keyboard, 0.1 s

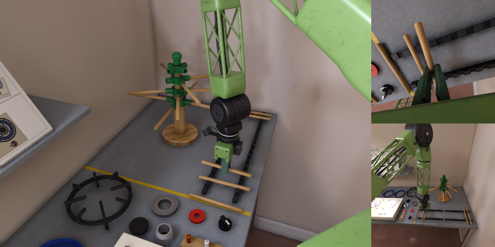R 116 649 705, 0 100 0, 44 0 90, 10. Base. Camera 688, -1 54 84, 100 3 0

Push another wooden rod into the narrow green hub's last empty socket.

> a8 r17 w4 e6 x10
